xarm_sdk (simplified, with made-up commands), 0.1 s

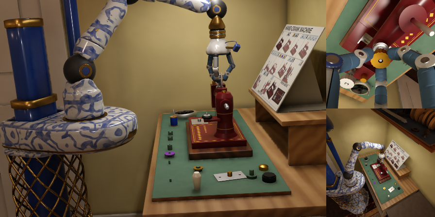R 473 298 242, 1 0 -100, -84 -54 0, 23, tips 0 -19 145, 17 10 146, -17 11 147. Base. Camera 888 -1104 482, -41 88 -23, 91 41 -7
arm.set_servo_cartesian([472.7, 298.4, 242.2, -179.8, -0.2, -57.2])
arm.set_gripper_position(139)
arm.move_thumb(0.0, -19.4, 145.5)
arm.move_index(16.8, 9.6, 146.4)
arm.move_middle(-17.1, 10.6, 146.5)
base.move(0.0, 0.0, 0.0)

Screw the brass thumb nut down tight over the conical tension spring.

arm.set_servo_cartesian([472.6, 299.1, 241.5, -180.0, 0.2, -56.9])
arm.set_gripper_position(50)
arm.move_thumb(0.0, -13.0, 142.6)
arm.move_index(4.7, 5.1, 140.8)
arm.move_middle(-7.2, 4.1, 141.6)
base.move(0.0, 0.1, 0.0)
